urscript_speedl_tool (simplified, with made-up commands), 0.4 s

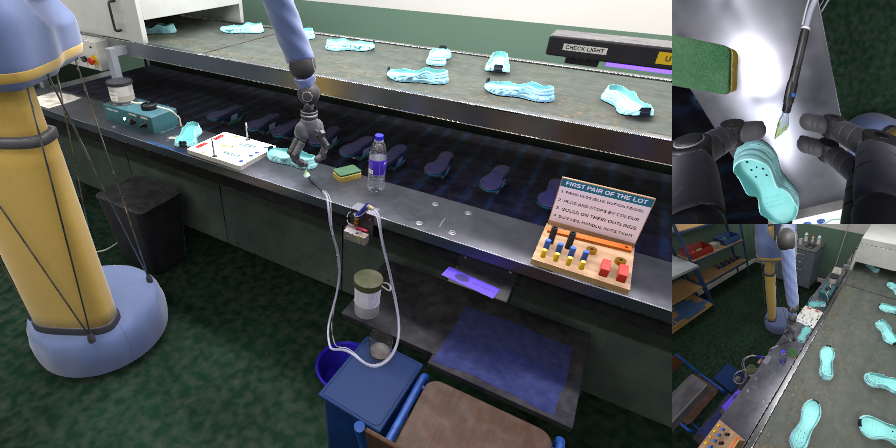R -92 743 1542, -1 100 0, -81 -1 -58, 38, tips 0 -33 161, 15 27 160, -15 27 160. Base. Camera 1562, 0 55 83, 100 -1 0

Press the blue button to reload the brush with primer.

speedl(in_tool([0.081, 0.016, 0.013, 0.00, 0.00, 0.23]), a=5)
rq_move(202)
set_thumb([0.000, 0.015, -0.005])
set_index([0.000, 0.003, 0.002])
set_middle([0.000, 0.003, 0.003])
set_base([0.000, 0.000, 0.000])
